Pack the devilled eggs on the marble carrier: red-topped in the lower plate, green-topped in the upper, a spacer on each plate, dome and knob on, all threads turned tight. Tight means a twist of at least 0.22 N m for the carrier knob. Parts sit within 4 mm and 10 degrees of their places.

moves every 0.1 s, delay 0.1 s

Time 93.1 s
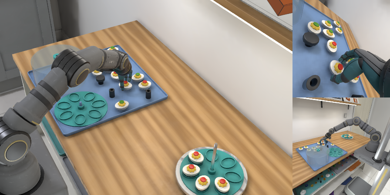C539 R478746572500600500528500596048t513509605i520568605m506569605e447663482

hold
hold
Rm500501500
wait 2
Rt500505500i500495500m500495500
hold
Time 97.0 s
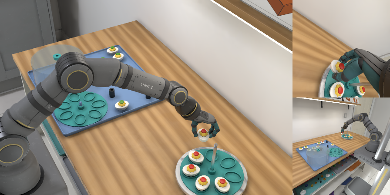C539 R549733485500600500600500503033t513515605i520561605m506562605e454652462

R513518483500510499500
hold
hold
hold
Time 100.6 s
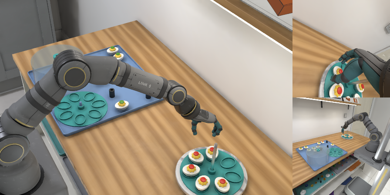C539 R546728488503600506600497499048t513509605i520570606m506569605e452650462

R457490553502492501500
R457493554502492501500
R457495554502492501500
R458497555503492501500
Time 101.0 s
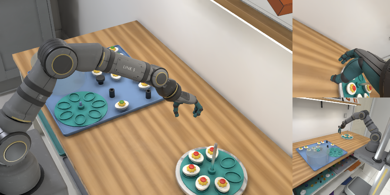C539 R532725507502600509600498508048t513509605i520570606m506569605e443644467

R458498554503493501500
R458499554502493501500
R457500554502493501500
R457502554502492501500
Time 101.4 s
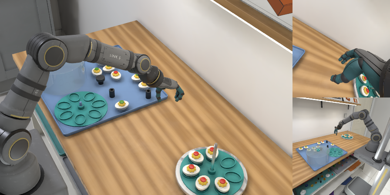C539 R517724525500599511599498517048t513509605i520570606m506569605e435643473

R457503554502492501500
R458504554502492501500
R458505554502493501500
R458506554502493501500
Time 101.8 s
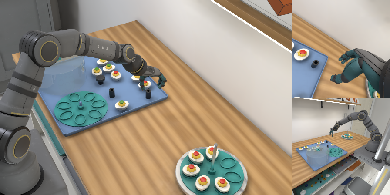C539 R503725544498599513597499525048t513509605i520570606m506569605e429644479

R458507554502493501500
R458508554502492501500
R458510553503492502500
R458512553503492502500
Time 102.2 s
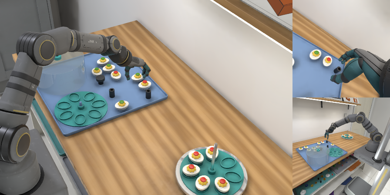C539 R488728563496599515594499534048t513509605i520570606m506569605e424649486

R459514552503492502500
R461517549502492501500
R465519545502492501500
R472521535502493501500
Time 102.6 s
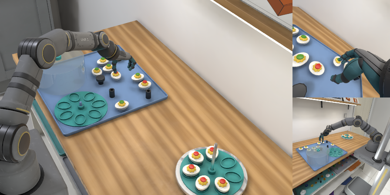C539 R474733580492598517591500542048t513509605i520570606m506569605e421658493

R482520524502495501500
R490515513
hold
R499502501501499500500
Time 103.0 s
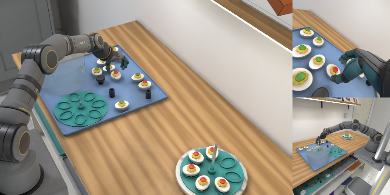C539 R468739589490598517588500547048t513509605i520570606m506569605e421666498

hold
hold
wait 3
R501499498
hold
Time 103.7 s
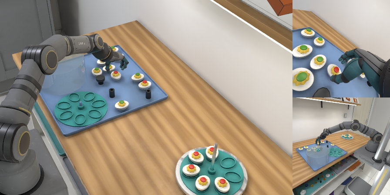C539 R467740589490598518588500548048t513509605i520570606m506569605e421667498

hold
hold
hold
R501505500
R501510500
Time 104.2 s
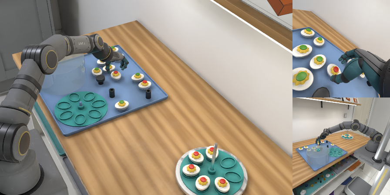C539 R468740589490598518588500548048t513509605i520570606m506569605e421666498

R501514499
R501515499
R500515499
R500514499
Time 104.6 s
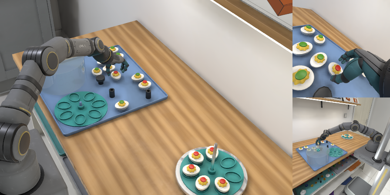C539 R468744589490598518588500548048t513509605i520570606m506569605e421669499

hold
hold
R501501500
hold
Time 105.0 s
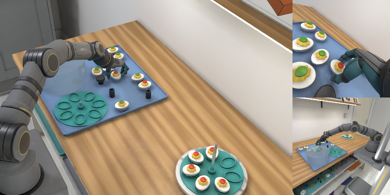C539 R468747589490598518588500548048t513509605i520570606m506569605e421671499

hold
R500499499
hold
hold
hold
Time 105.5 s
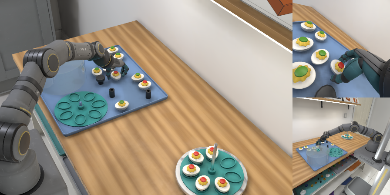C539 R468748589490598518588500548048t513509605i520570606m506569605e421671500

Rt500505500i500495500m500495500
hold
Rt500505500i500495500m500495500
Rt500504500i500496500m500496500
Rt500502500i500498500m500499500
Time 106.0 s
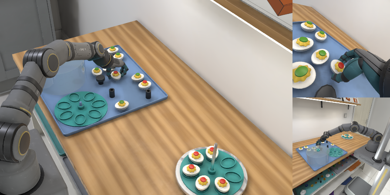C539 R468748589490598518588500548039t513513605i520565606m506565605e421671499

Rt500502500i500498500m500498500
R501496499t500503500
R501490499i500498500
R502481497500501501500i500498500m500498500
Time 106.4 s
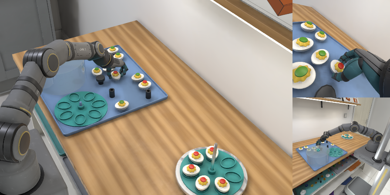C539 R468747589490598518588500548035t513515605i520563606m506563605e421671499

R505472494500503501500t500503499i500497499m500497499
R513466484500507500500
R524465471500512500500i500498500m500498500
R533469459500516500500
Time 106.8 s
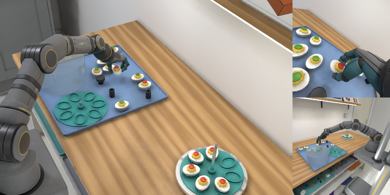C539 R470738586491598519590500543032t513516604i520561605m506561605e421666497

R539474451500518500500t500503500
R542479447499518500500t500502500
R544483446499518500500
R545486446499518500500
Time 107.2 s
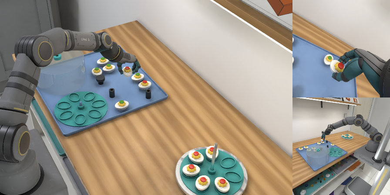C539 R483729570495598520597500524032t513516604i520561606m506561606e420655492

R545489446500517500500
R544490445500517500500
R545492445500516500500
R545493445499516500500
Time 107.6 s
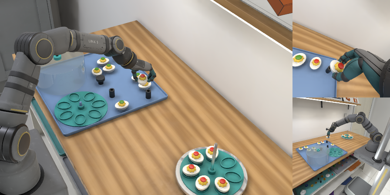C539 R498726552499598521600500504032t513516604i520561606m506561606e422649487

R545494445500516500500
R545496444500516500500t500501500
R544497445500516500500
R545498445500516500500
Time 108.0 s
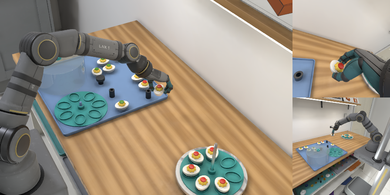C539 R514724533503598521599500486032t513516604i520561606m506561606e427647483

R545499446500516500500
R545500445500516500500
R545501445499516500500
R544502445499517500500
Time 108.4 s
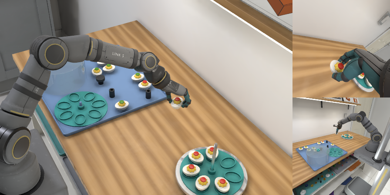C539 R529724515506598520595501467033t513515604i520561606m506561606e434648480

R544503446500517500500
R544505446500517500500
R544507446500516499500
R544510446500517499500
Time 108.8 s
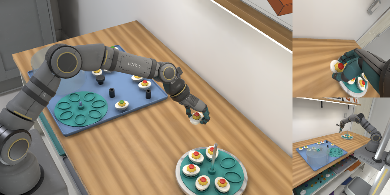C539 R544725497510598518586501449033t513515604i520561606m506561606e443653478

R544513446500517499500
R542516448500518500500
R539521452500518500500
R532524461500516499500
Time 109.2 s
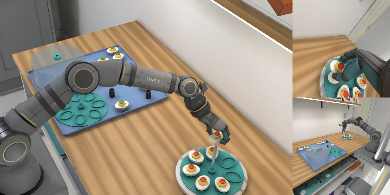C539 R559730479513598515574501433033t513515604i520561606m506561606e455664473

R522527472500512499500
R513522484500507499500
R506514493
hold
